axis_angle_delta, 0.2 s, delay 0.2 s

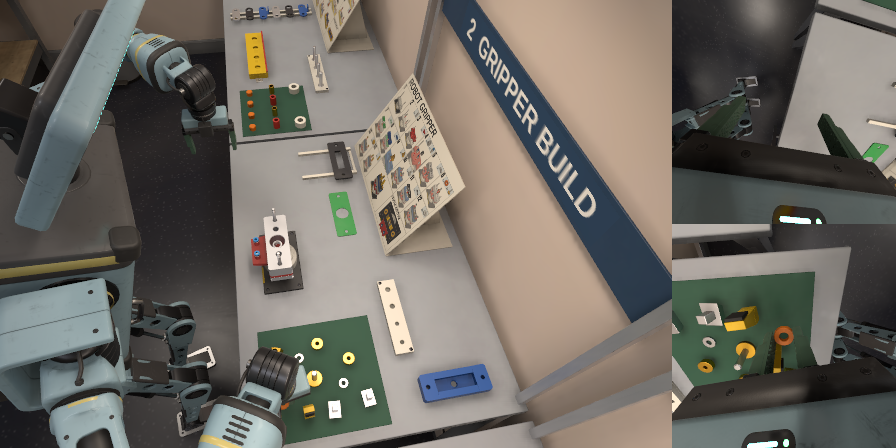R 304 -386 52, 0 0 -100, -100 8 0, 26. L 358 304 129, 0 0 -100, 97 -25 0, 102. Base. Camera 300 -596 971, 26 51 -82, 91 -41 3

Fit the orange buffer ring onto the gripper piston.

right position: 0.0 0.0 0.5; rotation: -0.40 0.84 0.35 0.1; gripper: 0.1
left position: 0.0 0.0 0.0
